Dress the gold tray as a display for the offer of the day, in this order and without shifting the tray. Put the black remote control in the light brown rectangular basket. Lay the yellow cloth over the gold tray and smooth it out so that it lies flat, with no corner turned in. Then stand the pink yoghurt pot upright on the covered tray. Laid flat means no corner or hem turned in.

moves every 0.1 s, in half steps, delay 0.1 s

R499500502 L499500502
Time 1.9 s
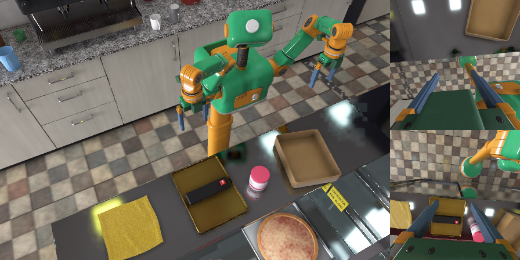C552 R491714419499600500590500543080e517675457 L618714469500600500410500457080e612679513

R497500503
R492502503502502501500
R484506506507504505500
R476510511511504509500
R467514516515506511500
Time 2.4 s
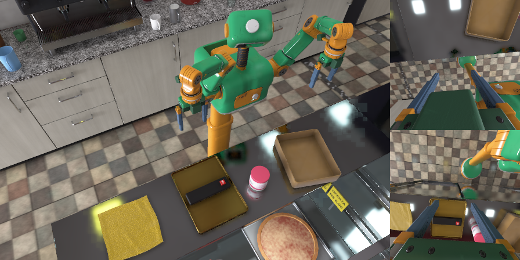C552 R489715420497600504591501541080e517675456 L618714469500600500410500457080e612679513

R458516521521510513500
R450516526525512517500e501514461
R444512535529512519500e502520455
R440508544534514523500e500522454
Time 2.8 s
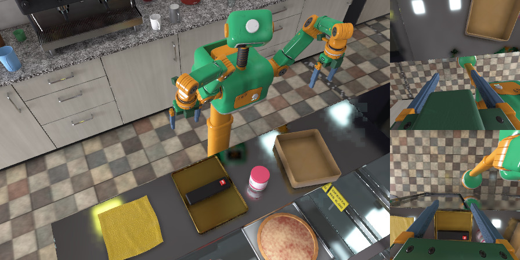C552 R479718425487597521594505535080e516678448 L618714469500600500410500457080e612679513

R436502553541518526500e497526451
R437490562548520529500e497532446
R441476568554520532500e496540444
R446460571559522534500e495548441
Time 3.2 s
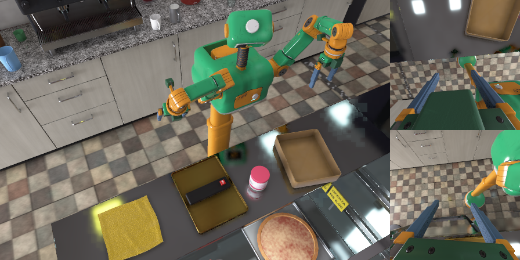C552 R466717436475581553596514525080e515684437 L618714469500600500410500457080e612679513

R459440572563524536500e492554442
R475418570569528538500e491562444
R495400559574532540500e488568447 L498500504
R522382540580538543500e483576449
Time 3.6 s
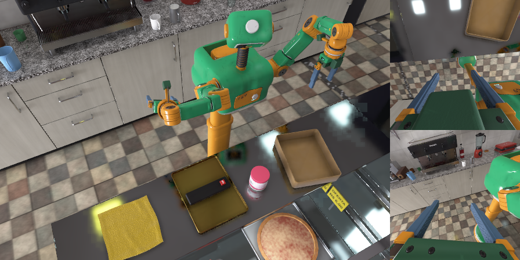C552 R458703451473538588594530516080e512697425 L618714469500600500410500457080e612679513

R552370516583544546500e478582456
R589366490579552553500e470586463
R619382475565554562500e462580471
R629420477540548565500e461554484
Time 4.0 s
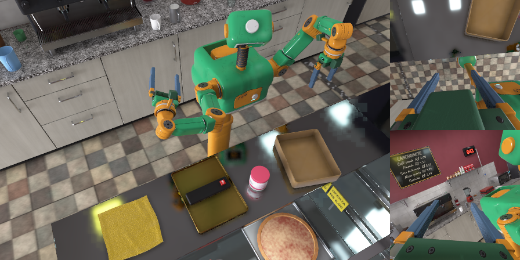C552 R472675452505478597582557508080e505713417 L617714469500600500410500457080e612678514

R619456496516536565500e464524493
R605480514498526566500e467504501
R595498521492518566500e469492502
R586510517492514564500e468492504
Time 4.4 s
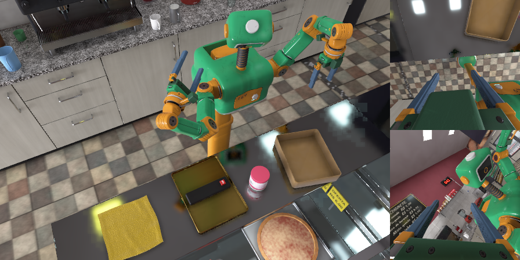C552 R497666452539484591545589496080e499715417 L618714469500600500410500457080e612679513

R582518507496514566500e467490506
R575526497500514565500e469490506
R568534488505514565500e469492506
R562540481509516565500e469494506
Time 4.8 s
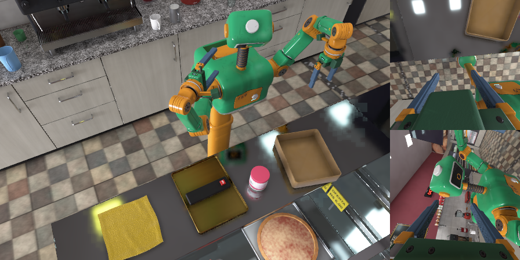C552 R514671453548509587497600492080e492712418 L618714469500600500410500457080e612679513

R554544475515516563500e469494506
R546548469518518560500e471498507
R540552463520520556500e473496506
R542556457520522556500e479496508
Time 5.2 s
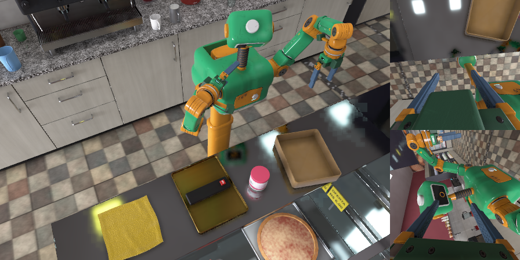C552 R526681446550523583451587506080e487712419 L618714469500600500410500457080e612679513

R551566452519526558500e492492503
R564580447511532561500e503488503
R572596444500536565500e514480502
R569612440490538570500e525476502
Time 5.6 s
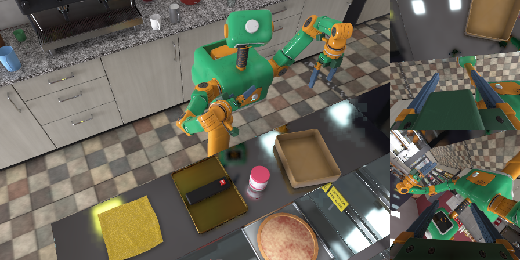C552 R539697435553537576422556527080e487710420 L617714469500600500410500457080e612679513

R556622435480540572500e532472503
R533622427471542573500e533470505
R505612422466540570500e532470507
R479598417460538568500e531472509
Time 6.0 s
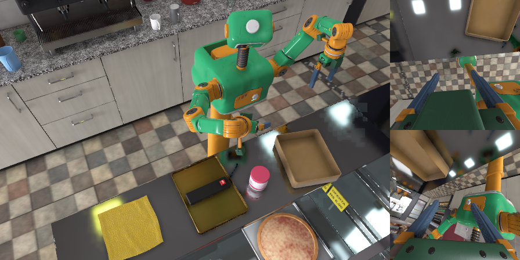C552 R550723420542573554413515547080e495704420 L618714469500600500410500457080e612679514

R459580413457536564500e530472511
R444560413457534560500e528474512
R431540416456532557500e525476513
R424518422458528554500e522478514
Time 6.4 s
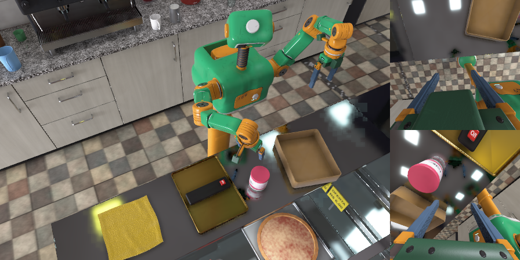C552 R540740400510597521426493567080e500699423 L618714469500600500410500457080e612679513

R422504428459526550500e521480511
R422494432463522545500e519484510
R425484440467520542500e519486510
R432472451469518537500e515486511
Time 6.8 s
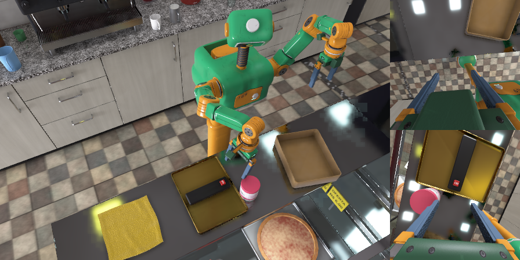C552 R525739385477597493443492581080e504695425 L618714470500600500410500457080e612679513

R441464466471516531500e513488510
R449462476476514527500e511492511
R459466485480510522500e510492507
R468474489484508517500
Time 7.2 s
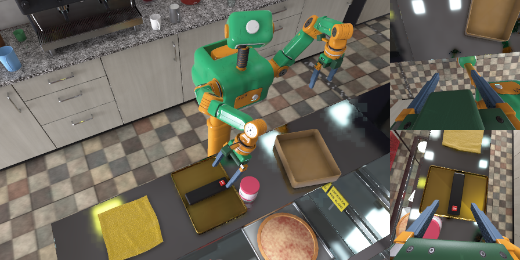C552 R512732377456587480454497589080e506692427 L618714469500600500410500457080e612679514

R480482491488506512500
R489490495
R494498499498500504500
R497500503
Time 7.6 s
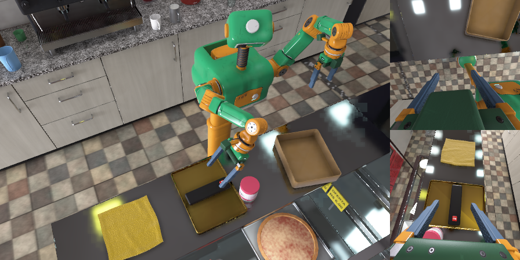C552 R509729375449582476457500590080e506692427 L618714469500600500410500457080e612679513

hold
hold
hold
hold
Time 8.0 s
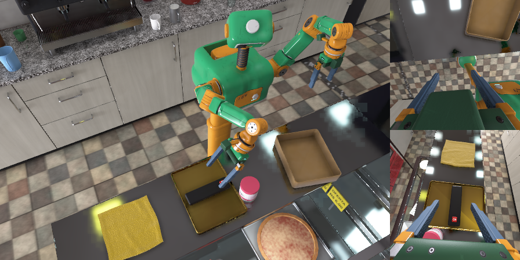C552 R509729375448582475457500590080e506692428 L618714469500600500410500457080e612679514

R498502504
hold
R496500505
hold
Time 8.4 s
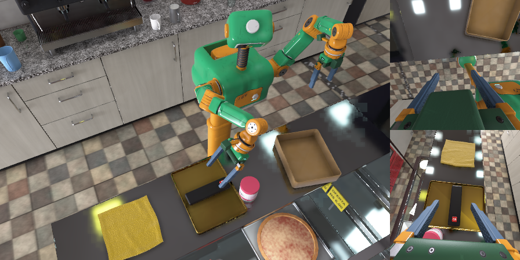C552 R509729375448582475457500590080e506692428 L618714469500600500410500457080e612679514

hold
R498504504
R493528501502500496500
R485556500502502494500
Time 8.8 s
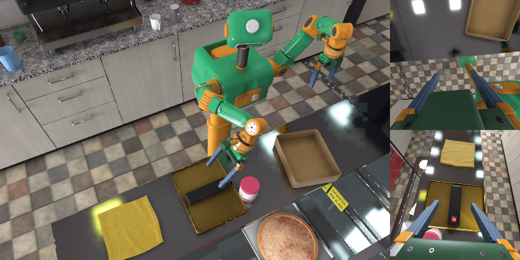C552 R508732375449582476457500590080e504692427 L618714469500600500410500457080e612679514

R476576501503502493500
R474584500501502492500
R480578500501502492500
R488562502502500494500
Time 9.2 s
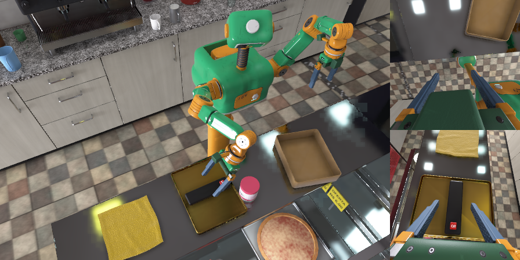C552 R503749374452585478458501591080e495697424 L617714469500600500410500457080e612679514

R494548504e486526487
R498538504e490526487
R500520504
hold
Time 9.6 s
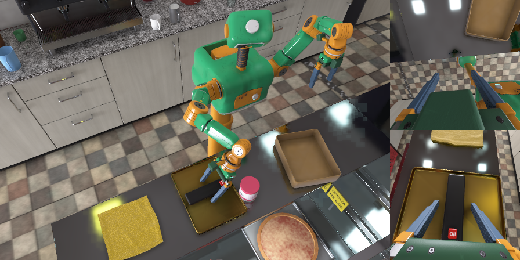C552 R503757375453586478458500591080e492701422 L618714469500600500410500457080e612679514

hold
R499498502500500500460
R499500502500500500460
R499500502500500500468
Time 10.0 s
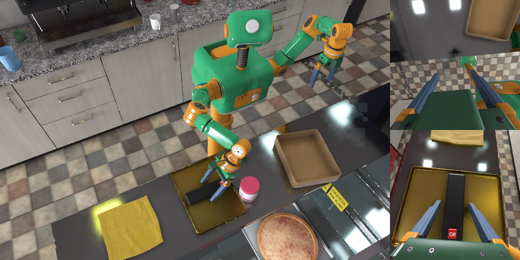C552 R503757375453586478458500591048e492701422 L618714469500600500410500457080e612679514

hold
hold
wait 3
R500496504
R502474505
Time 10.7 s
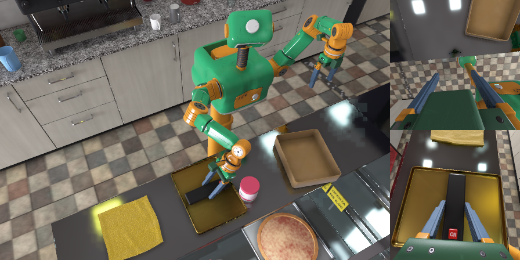C552 R503757375453586478458500591047e492701422 L618714469500600500410500457080e612679514

R504448506
R509428508
R515420511
R519434512
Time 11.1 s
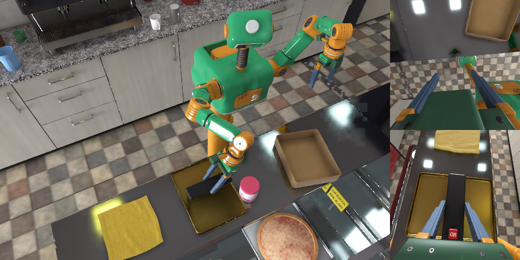C552 R505743376454586478458500591047e495696425 L617714469500600500410500457080e612679514

R519456512
R512478507
hold
R497500503
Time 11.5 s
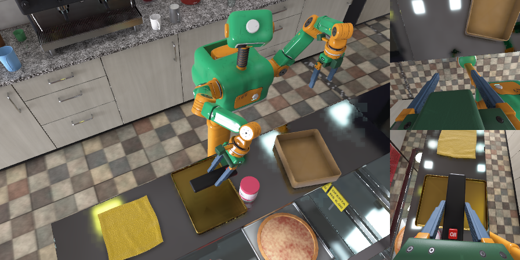C552 R508737377453586478458500591047e499694426 L618714469500600500410500457080e612679513

hold
R502498505
R525494513500488500500
R549492523500476500500
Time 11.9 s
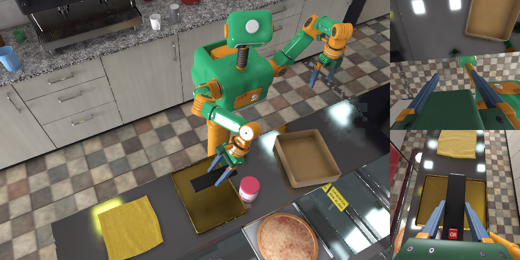C552 R510736378454586477455500589047e499694426 L617714469500600500410500457080e612679514

R564492527500470500500
R573494529501466498500
R575498528501466498500
R576500526501464498500
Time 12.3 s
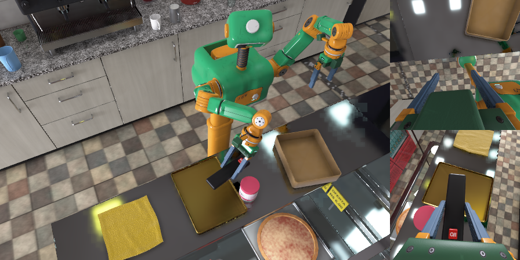C552 R525735383461585466434500576047e503691428 L618714469500600500410500457080e612679514

R574500525501464498500
R574502525501464498500
R576502526501464498500
R576502526501464498500
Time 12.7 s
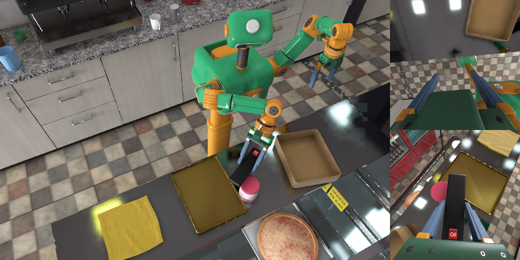C552 R542736389471585457417500555047e510690430 L618714469500600500410500457080e612679513

R576502526501466498500
R576500526501466498500
R577500524499464497500
R575502523498464499500
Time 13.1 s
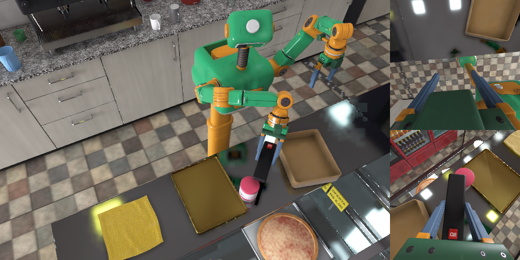C552 R559736394483586451405500532047e518690432 L618714469500600500410500457080e612679514

R576502526500464500500
R576500526501464498500
R576500526499464497500
R575500528499464497500
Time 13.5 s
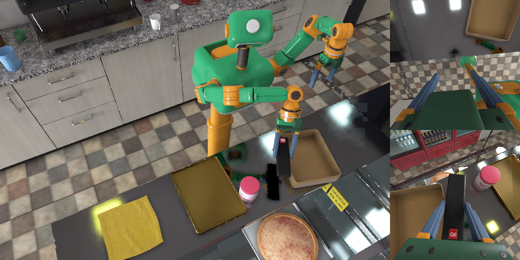C552 R577737400497586448400499506047e527692436 L618714469500600500410500457080e612679514

R575500528499464497500
R576502526499462497500
R569508523499462497500
R560518521499466497500
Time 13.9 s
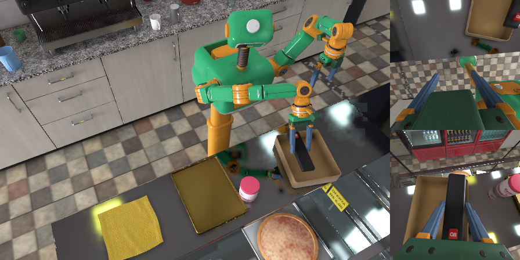C552 R593738405511586450402500478047e535696440 L618714470500600500410500457080e612679513

R547540518500476500500
R531558513500486500500
R515560506
R503554503
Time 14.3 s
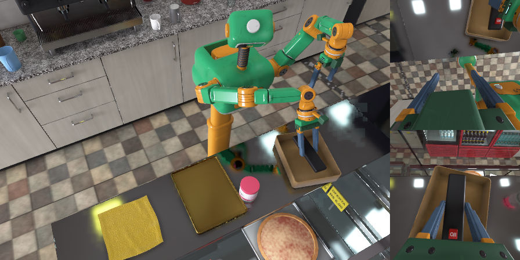C552 R601749408517586451406500467047e539701440 L618714469500600500410500457080e612679513

R497546503
R495536502500500500519
R495520502
hold
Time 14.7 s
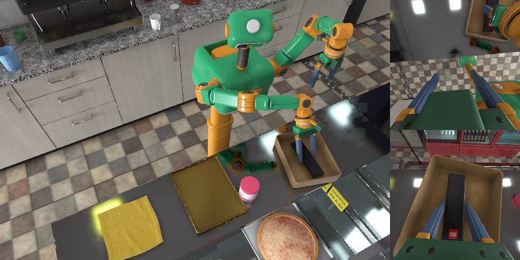C552 R601757408517586451406500467066e539704438 L618714469500600500410500457080e612679514

hold
hold
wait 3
R494498499
hold
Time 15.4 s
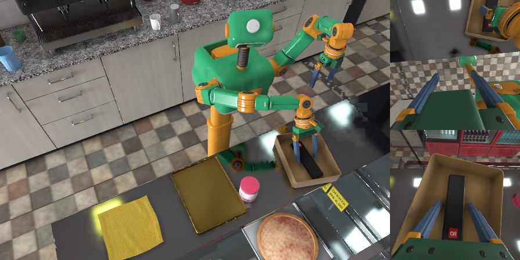C552 R601757408517586451406500467066e539704437 L618714469500600500410500457080e612679513

hold
hold
R493470512
R489440521
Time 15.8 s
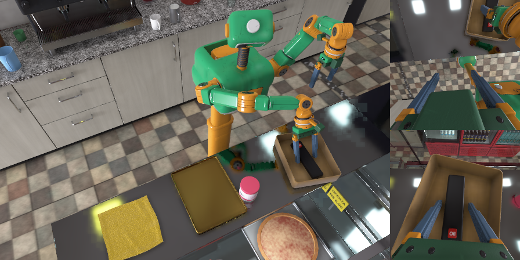C552 R601754409517586451406500467066e539702438 L618714469500600500410500457080e612679513

R478422526501500498500
R466416525501500498497
R440432509498504499500e452452499
R416456488496506500500
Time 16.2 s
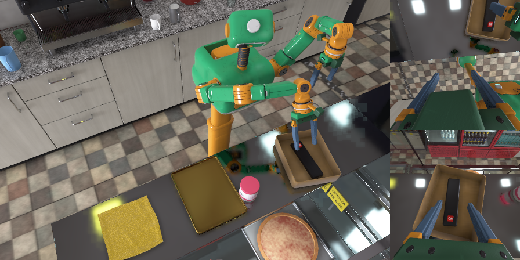C552 R594738413518585450405501467063e531692439 L618714470500600500410500457080e612679513

R402480474496508500500
R396494469497508501500
R397498467497508501500
R399498468497508503500
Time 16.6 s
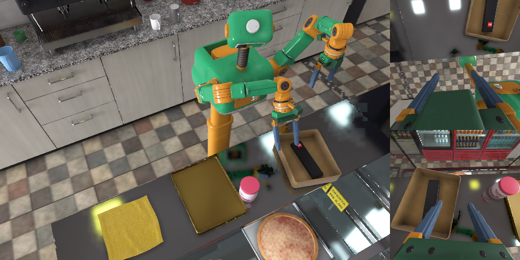C552 R573734405517583446404501472063e511688432 L618714469500600500410500457080e612679513

R398498470497510503500
R399498468497510503500
R399500466497508503500
R400504464497508501500
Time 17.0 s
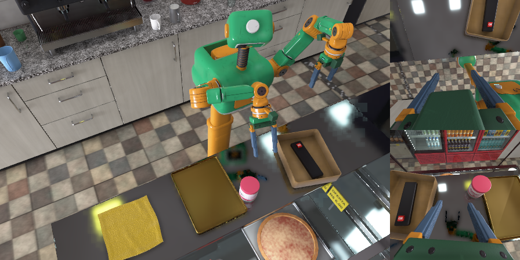C552 R551734398514581443403500477063e491690430 L618714470500600500410500457080e612679513

R399508461496508500500e420528505
R402510460495510502500
R403512461497510503500
R404514459497508503500
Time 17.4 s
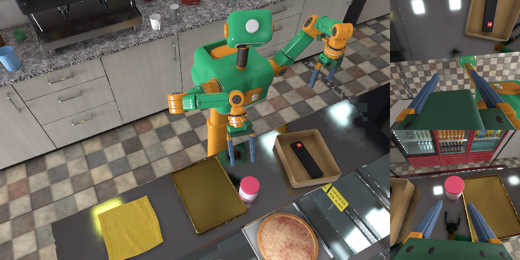C552 R530735388511579439402500482063e473699432 L618714469500600500410500457080e612679513

R405514457495508502500
R405514457493508501500
R405516457493510501500
R406516456495510502500
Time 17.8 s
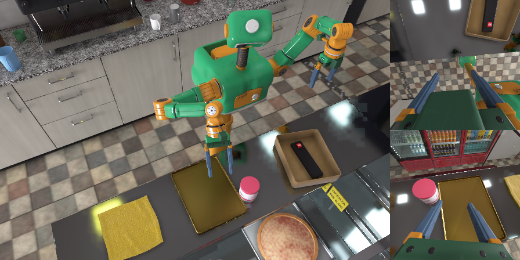C552 R509738378509576436401500487063e460712436 L618714469500600500410500457080e612679513

R408514456495508502500
R407514458495508502500
R407514458495510502500
R407516458493510501500
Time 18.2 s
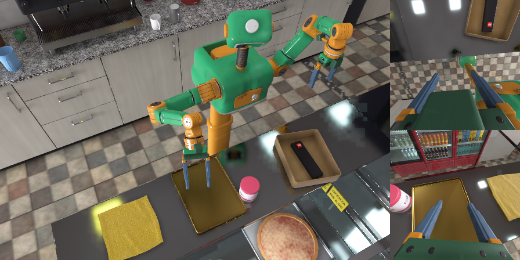C552 R489741368505574433400500492063e455721441 L617714469500600500410500457080e612679513

R407514458493508501500
R405514457495508502500
R405514457495510502500
R405514457493510501500
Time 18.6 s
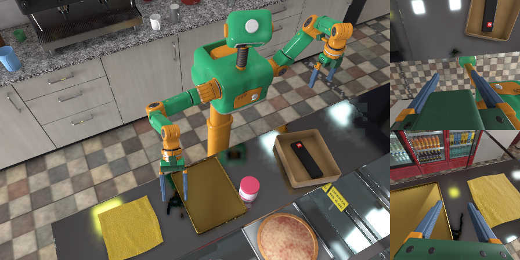C552 R469745357503572431400501497063e453724444 L617714469500600500410500457080e612679513

R407512458493508501500
R411512460493508501500
R425510468494508504500
R442506478494508504500
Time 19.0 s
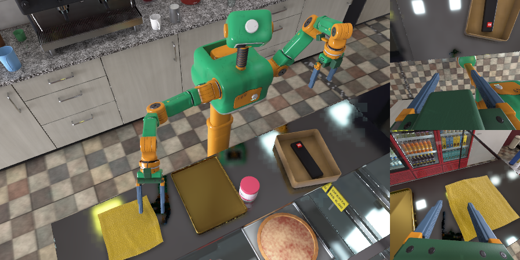C552 R451748348500570428400502502063e455722441 L617714469500600500410500457080e612679513

R468502489
R488498497
hold
R500498504
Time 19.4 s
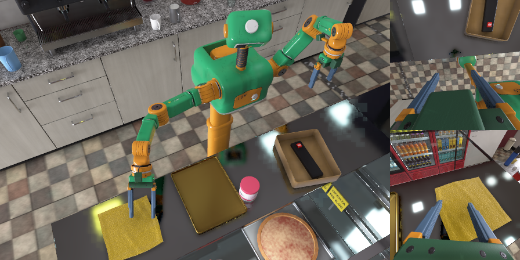C552 R446748346498568427400501504063e456721439 L617714469500600500410500457080e612679513

hold
hold
hold
hold
R505498504
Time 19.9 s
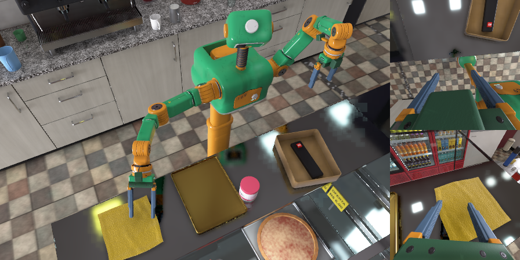C552 R446748346498568427400501504063e456721439 L617714469500600500410500457080e612679513

R506496507
hold
hold
R501502503
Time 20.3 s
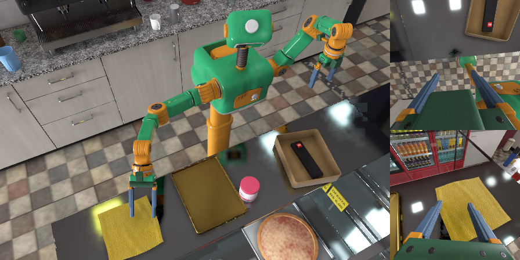C552 R447748347497568427400500504063e456721440 L617714469500600500410500457080e612679513

R502514496
R501528492
R501530492
R502526496
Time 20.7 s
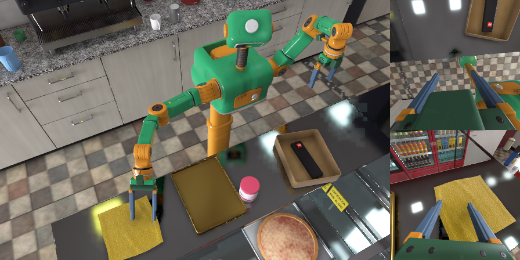C552 R447753344498568427400501504063e457721439 L617714469500600500410500457080e612679513

R501522503
R502520505
R502512505
hold
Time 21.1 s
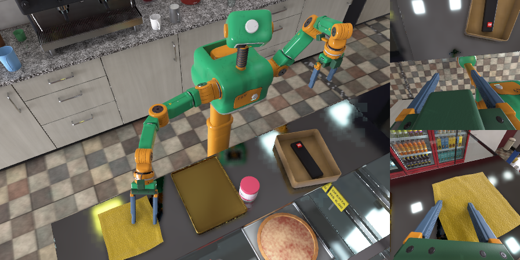C552 R447757344498568426400501504063e456723439 L617714470500600500410500457080e612679513

hold
hold
hold
R500506500502500501490
R500506500502500501490
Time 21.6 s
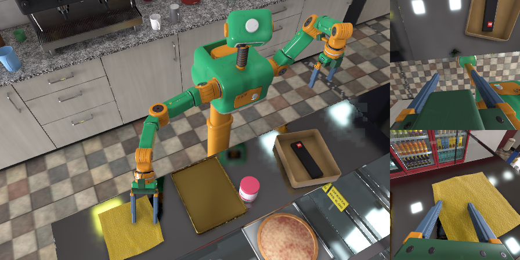C552 R447757345498568426400501504063e456723439 L618714470500600500410500457080e612679513

R498506499503500499490
R497506501503500499490
R499506502500500500490
R497506501500500500490
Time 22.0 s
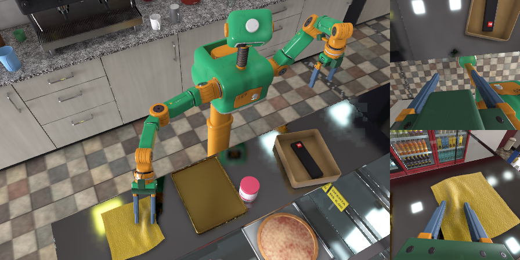C552 R447757344498568427400501504039e456723439 L618714470500600500410500457080e612679513

R498506499502500501490
R497506501502500501490
R499506502503500499490
R499506502503500499490
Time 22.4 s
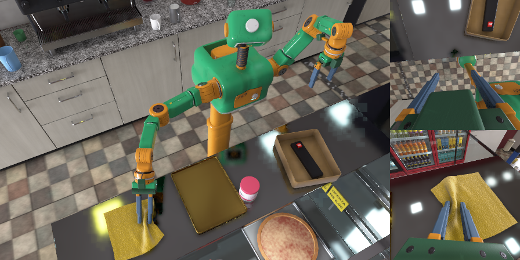C552 R447757344498567426400500504019e456722439 L618714470500600500410500457080e612679513

R498506499502500501490
R497506501502500501493
R501504503503500499495
R507488505
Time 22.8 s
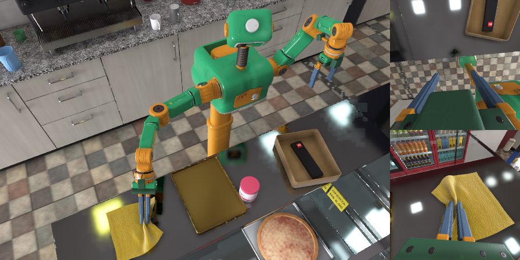C552 R447757344498568426400500503005e457722439 L618714470500600500410500457080e612679513

R512468507
R516454509
R519450512
R518452514
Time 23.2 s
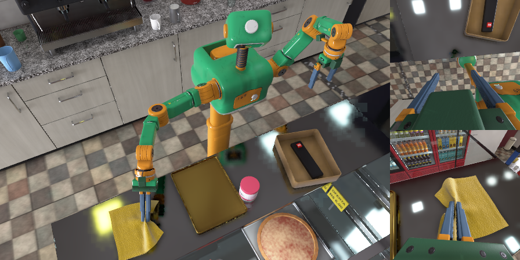C552 R450750345498569427400501504005e456721439 L617714469500600500410500457080e612679513

R515460511
R508478506
hold
hold
